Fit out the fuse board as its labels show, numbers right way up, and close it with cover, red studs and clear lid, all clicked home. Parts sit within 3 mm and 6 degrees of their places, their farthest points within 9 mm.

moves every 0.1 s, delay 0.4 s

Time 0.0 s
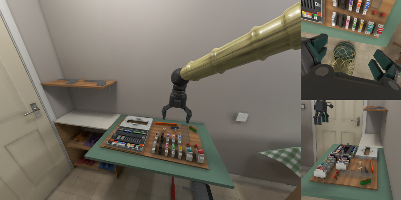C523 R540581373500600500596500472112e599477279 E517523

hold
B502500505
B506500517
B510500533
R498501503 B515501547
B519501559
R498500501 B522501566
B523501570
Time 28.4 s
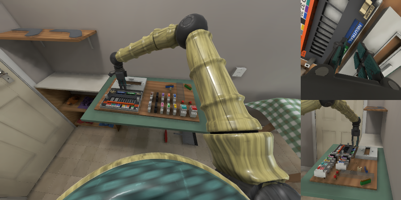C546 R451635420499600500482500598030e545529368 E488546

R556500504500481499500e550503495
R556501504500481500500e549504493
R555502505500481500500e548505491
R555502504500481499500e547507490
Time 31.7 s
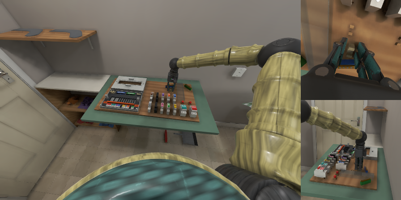C546 R551648430500600500402500520027e630544353 E488546

R500493499
R499486499500501500500
R494477498500502500500
R488472497500505500500
R480478495500511500500e491487501
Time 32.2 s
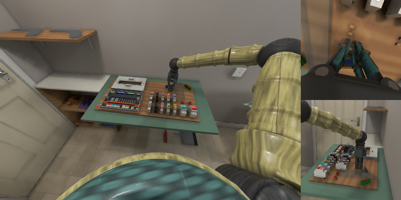C546 R551648430500600500402500520015e630544353 E488546

R474489493500516499500e485491506
R469497493500519499500e481492509
R467499492500519500500
R466499491500519501500
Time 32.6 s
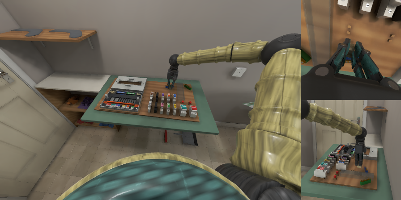C546 R548640429500600500403500524015e630539351 E488546

R467499490500519501500
R467500491500519500500
R467500492500519500500e475492509
R466500491500520500500e475494509
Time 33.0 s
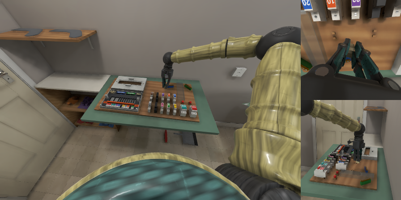C546 R536637426501600500413500549015e622535354 E488546

R466500491500520500500e475493508
R467499491500519500500
R466499491500519501500
R466500491500519501500
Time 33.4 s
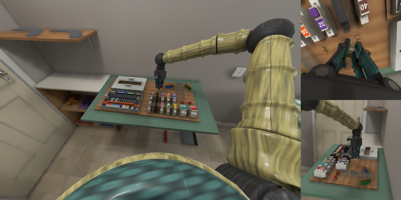C546 R522637422500600500430500571015e611530358 E488546

R467500491500519500500e471492506
R467500492500519500500e471493506
R467500492500520500500e470493505
R467500491500520500500e470493503
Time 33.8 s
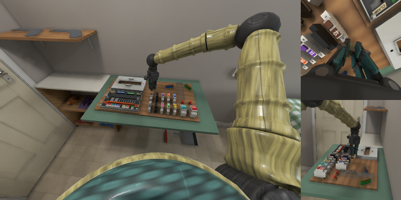C546 R508637418500600500454500589015e599526361 E488546

R467500491500519500500e469492502
R468500491500518500500e470493502
R471501492500517500500e473495502
R481509495500511501500
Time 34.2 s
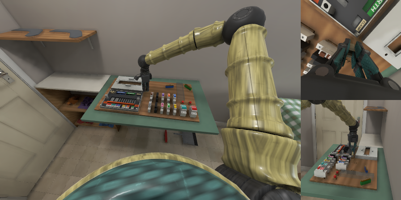C546 R493637414500600500482500598015e586523364 E488546

R491515498500505501500
R498513499
R500507500
hold
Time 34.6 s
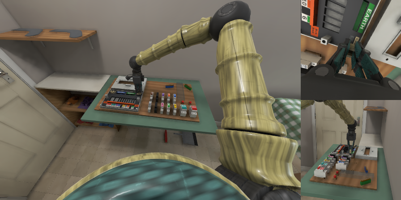C546 R480637411501600500509500600015e573520364 E488546

R499501500
hold
hold
hold
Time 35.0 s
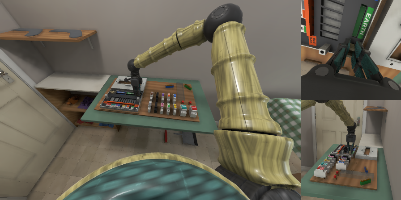C546 R477642410500600499513501599015e570522366 E488546

R500500500501501499500
hold
R499501500
R499501500
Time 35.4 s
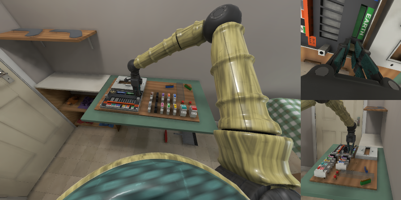C546 R477643410500600500513500599015e570522366 E488546

R500502500
R500503500
R500505500
R500506500
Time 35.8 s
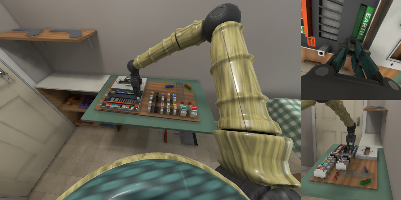C546 R477643410501600500514500599015e569522366 E488546

R500506500
R500506499
hold
hold
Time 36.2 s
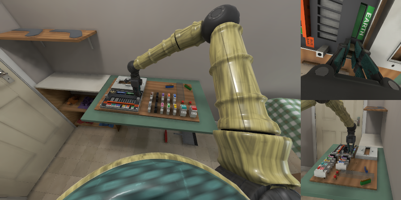C546 R477645410501600500514500599015e568523366 E488546

hold
R500505500
R500509500
R500512500
R500516500e501510504
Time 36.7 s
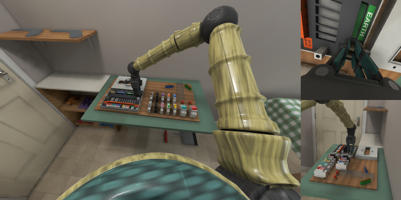C546 R477646410501600501514499599015e568523366 E488546

hold
hold
hold
R500509499
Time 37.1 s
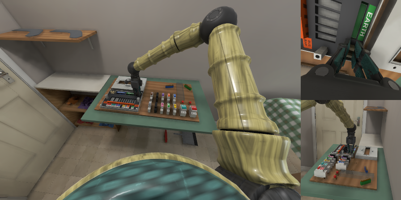C546 R477647411500600500514500599015e567524367 E488546

R500503499
R500500499
R500498499
hold
hold
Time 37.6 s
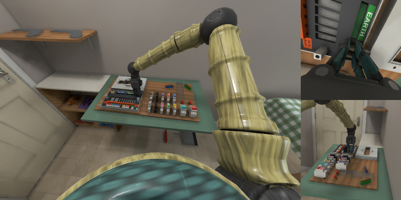C546 R477647411500600501514499599015e568524367 E488546

R500498499500500500510
R500498499500500500508
hold
hold
hold
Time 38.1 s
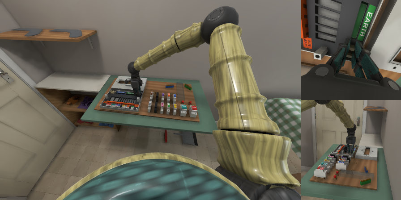C546 R477646410500600500514500599015e568524366 E488546

hold
hold
R499494500
R501487501
R508479504500499500500
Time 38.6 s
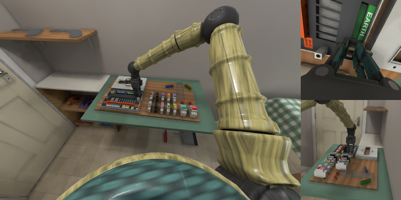C546 R477646410500600500514500599023e569524366 E488546

R517475507500498500505e520492494
R532483514500497500500e531498495
R545495521500496500500e537505496
R551501524500495500500e539508496
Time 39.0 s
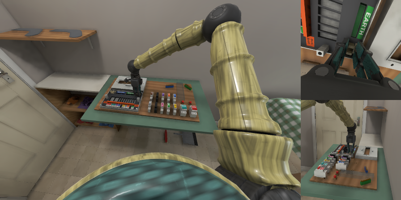C546 R478642411500600500514500599023e569522366 E488546

R551500524500495500500e537509496
R551499523500496499500e536509495
R551500523500496499500
R551501524500495500500
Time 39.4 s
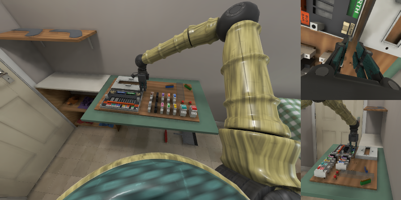C546 R493637418500600501509499600026e581521364 E488546

R550500524500495500500e531511493
R550500523500495500500e530512493
R550500523500496499500e527511493
R547500522500496499500e523511494
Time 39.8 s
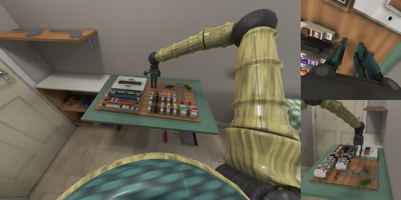C546 R515637428500600500502500600028e597525361 E488546

R542500519500496500500e520510495
R533500515500497500500e514507496
R522500510501498499500e509505497
R509500505e504503499
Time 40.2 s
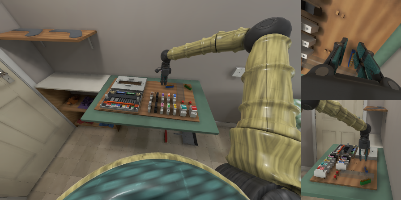C546 R534637438500600500496500600028e610530359 E488546

R502500501e500501501
R500500500500500500500e499499500
hold
R499499500
